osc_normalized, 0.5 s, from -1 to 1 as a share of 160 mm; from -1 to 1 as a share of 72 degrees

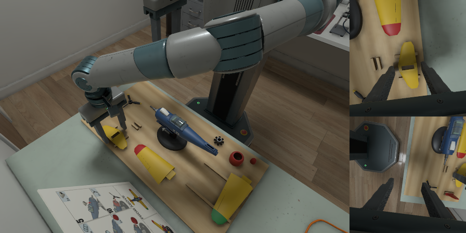R 406 -64 1046, 0 0 -100, 100 0 0, 70. L 679 -58 836, 0 1 -100, 100 0 0, 66. Base. Camera 833 349 1427, -47 -40 -79, -67 74 2

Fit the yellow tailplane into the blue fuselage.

[0.000, 0.000, 0.000, 0.000, 0.000, 0.000, -0.09, -0.001, 0.003, -0.016, 0.000, 0.000, 0.000, -0.03, 0.000, 0.000, 0.000]
